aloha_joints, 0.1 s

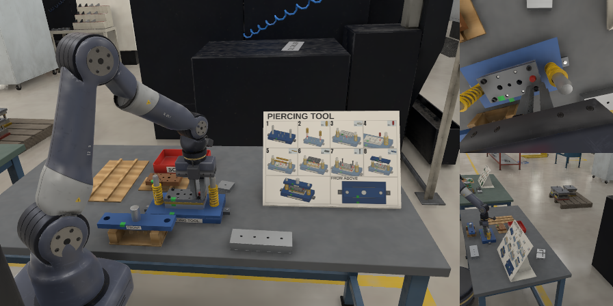R joints 34 30 97 0 54 -36, 396 -231 77, 0 0 -100, 2 -100 0, 14. Torso joints 487. Base. Camera -494 -471 650, 89 14 -43, 13 -99 -4
[0.601, 0.515, 1.686, -0.002, 0.939, -0.623, 0.13, 0.487, 0.000, 0.000, 0.000]

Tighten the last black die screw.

[0.601, 0.515, 1.684, -0.002, 0.942, -0.624, 0.02, 0.487, 0.000, 0.000, 0.000]
